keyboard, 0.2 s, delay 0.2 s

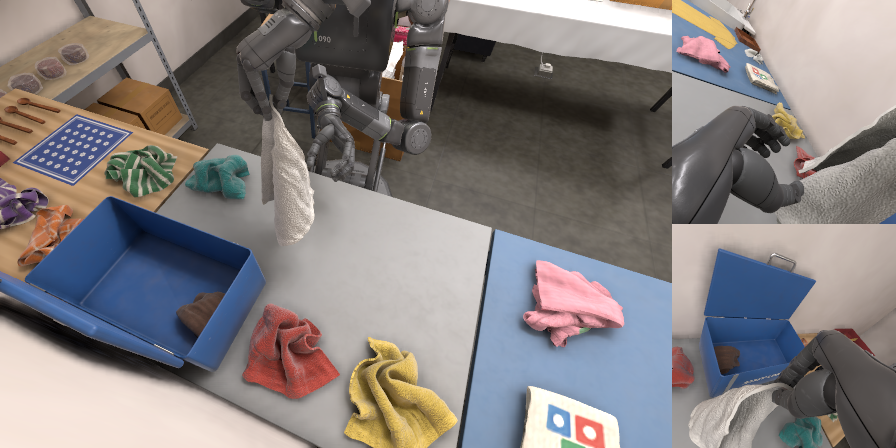R -107 324 426, -10 98 -19, -90 -17 -40, 0, tips 12 37 125, 17 51 126, 4 51 125, -12 47 122, -28 49 109. L -31 522 493, -46 24 -85, -88 0 48, 45, tips 15 -17 124, 21 -77 125, 4 -77 125, -12 -77 122, -28 -80 109. Base. Camera 1514, 0 84 54, 100 0 0

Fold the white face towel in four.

L> s1 x1 thumb 0 -1 0 index 0 1 0 ring 0 1 0
